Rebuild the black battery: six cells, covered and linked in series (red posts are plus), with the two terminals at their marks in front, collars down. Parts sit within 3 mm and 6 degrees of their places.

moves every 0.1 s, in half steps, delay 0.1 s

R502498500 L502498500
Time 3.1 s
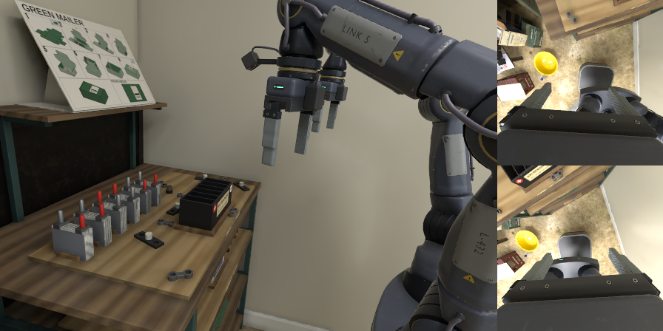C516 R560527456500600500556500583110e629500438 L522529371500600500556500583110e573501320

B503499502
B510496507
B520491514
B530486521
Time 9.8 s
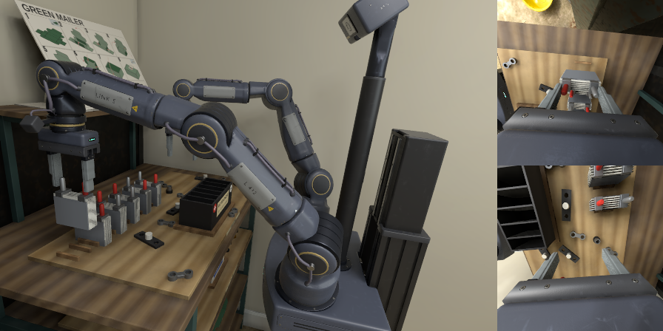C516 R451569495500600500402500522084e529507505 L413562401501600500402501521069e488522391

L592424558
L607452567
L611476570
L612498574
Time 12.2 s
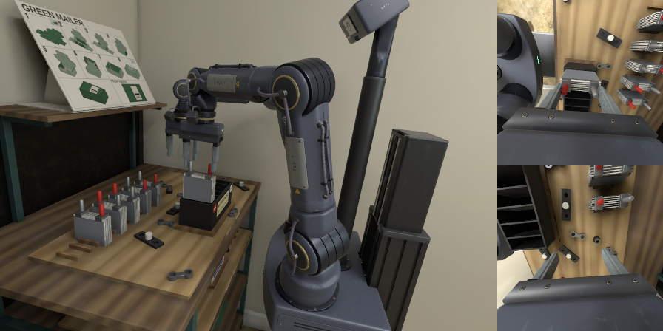C516 R451569496500600500402500522084e529508505 L475561442500600500402500522069e528499384

L504510499
hold
hold
hold
L502516500
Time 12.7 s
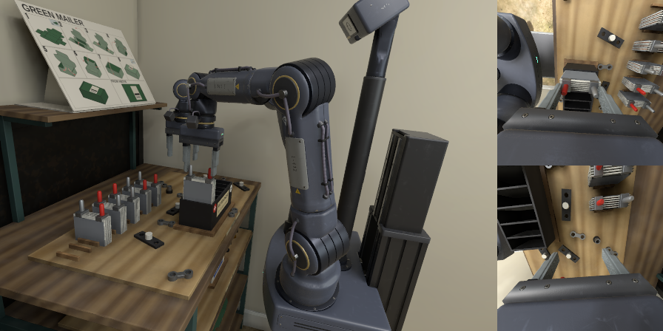C516 R451569496500600500402500522084e529508505 L475564442500600500402500522069e528499384

L502540500
L502564500
L502568500
L502560500
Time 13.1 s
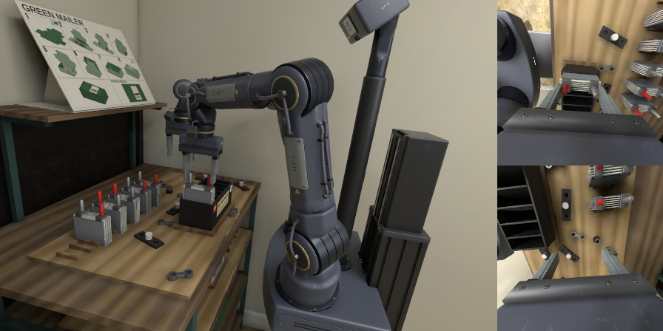C516 R451569496500600500402500522084e529508505 L475570442500600500402500522069e527499385

L502544500
L502526500
L503516497500500500510
L502506500500500500508
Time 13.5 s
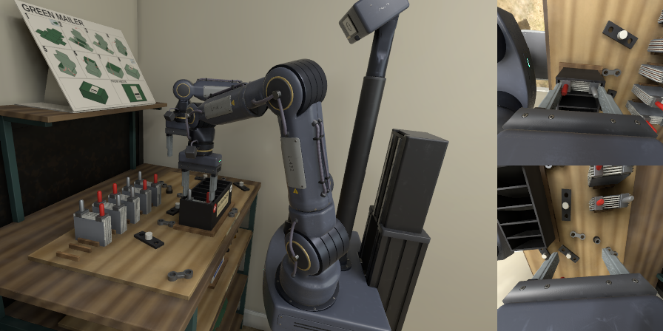C516 R451569496500600500402500522084e529508505 L475583442500600500402500522069e525499387

hold
L502500500
hold
hold
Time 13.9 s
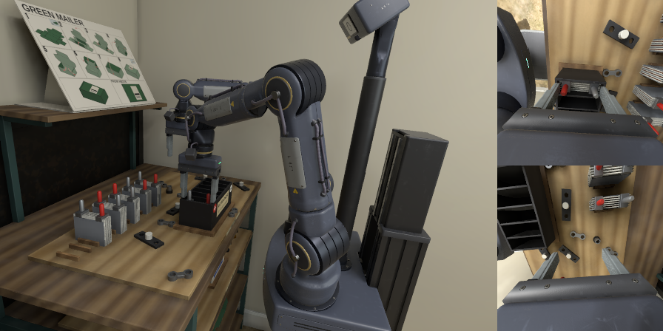C516 R451569496500600500402500522084e529507505 L475583442500600500402500522077e525499387

hold
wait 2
R485500487 L502472498
R465502473 L497446497
R441508455 L470438486
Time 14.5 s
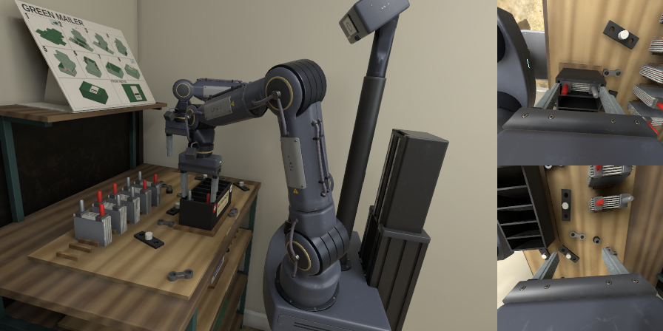C516 R451569495500600500402500522084e528508504 L475583442500600500402500522077e525499386

R425512445 L439444472500500500508
R416518441 L404460455
R422520443 L384474447
R441524455 L375488443
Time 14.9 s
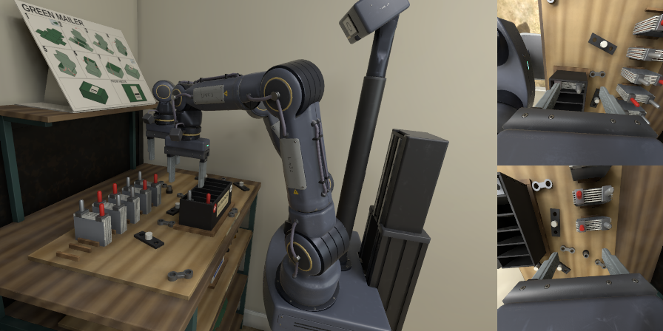C516 R436572485500600500402500522084e513518496 L464571437500600500402500522080e523500386

R465524473 L382496448
R485514489 L407500457498500502500e439530513
L432502470
L468500484
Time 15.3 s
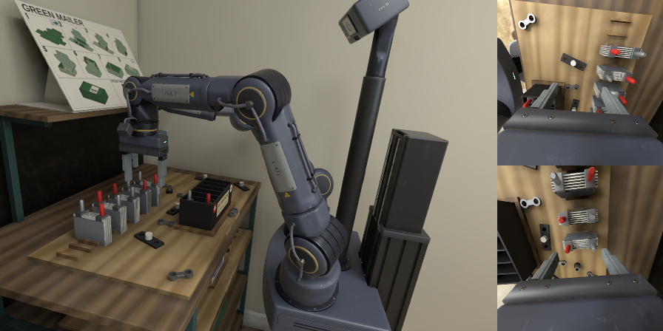C516 R427576478501600500402500522084e504527490 L442569427501600500402501522085e510506391

hold
L502498500
hold
R502502500
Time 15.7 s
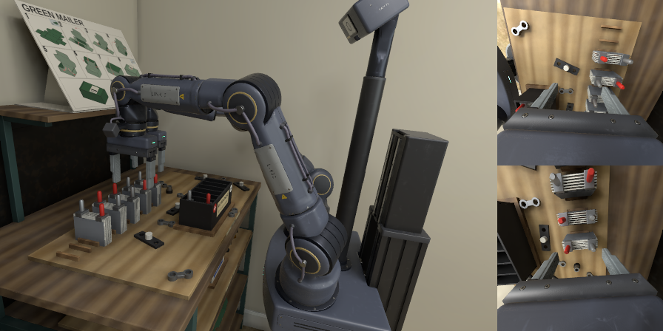C516 R427577478500600500402500522084e504527490 L435569424500600500402500522085e507507391

R502518498
R503534497
R504538499
R502528500498500500475
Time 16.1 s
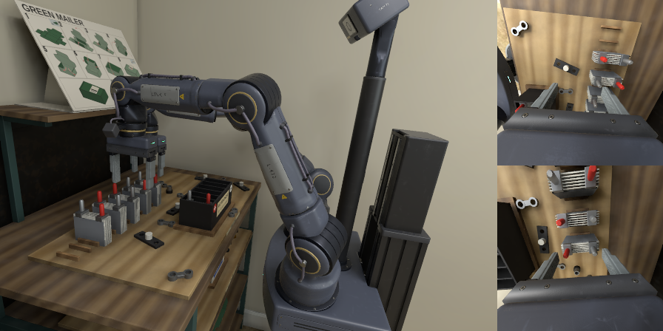C516 R427581477500600500402500522084e504527491 L435570424500600500402500522085e507507391

R502516500
hold
hold
hold
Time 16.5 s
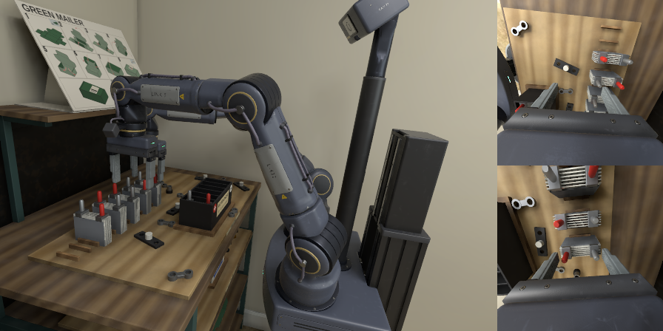C516 R427585477500600500402500522082e504527491 L435569424500600500402500522085e507507391

hold
hold
hold
R502494502 L498500502
R502476502 L483506508
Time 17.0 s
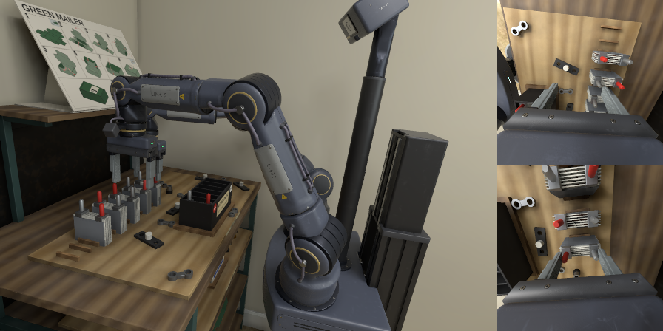C516 R427584477500600500402500522069e504527491 L435569424500600500402500522085e507507391

R506448501 L462514514
R516414499500500502500 L437524522
R533392499 L424528527
R561394497 L432526525
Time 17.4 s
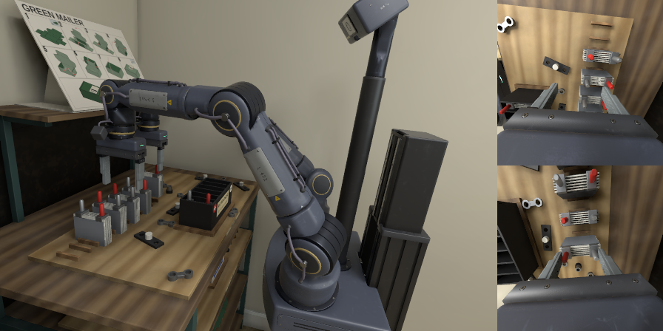C516 R428573478500600500402500522069e505526491 L425573427500600500402500522085e500512396

R587410497 L450520517
R609436495 L477508509
R622456496e611424529 L493502504
R628478495
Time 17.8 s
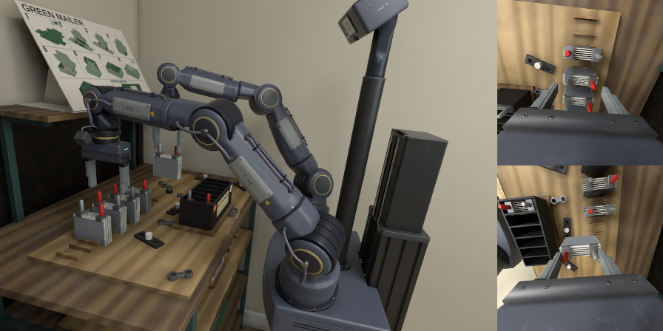C516 R446558477499600500402500522069e519512494 L416577431500600500402500522085e490522402

R626492495
R622504496
R614510496
R589510495
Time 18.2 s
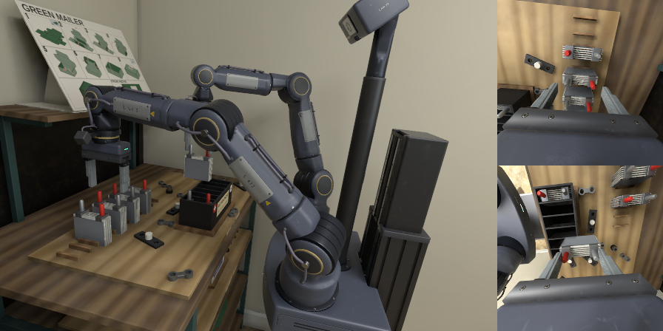C516 R469557476499600500402499522069e543501502 L416577431500600500402500522085e490522402

R563508497
R533502499
R512498499
hold
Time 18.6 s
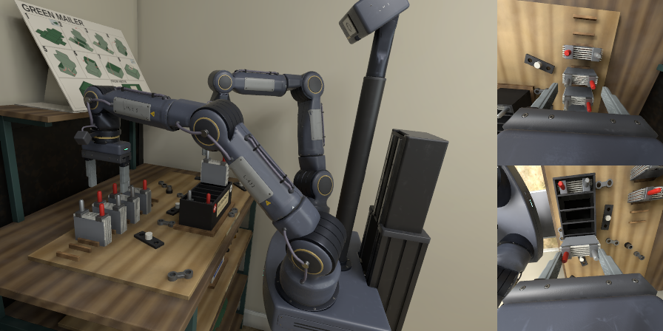C516 R482560476500600500402500522069e555499507 L416577431500600500402500522085e489522402

hold
hold
R502498500
R503502497
R503510497
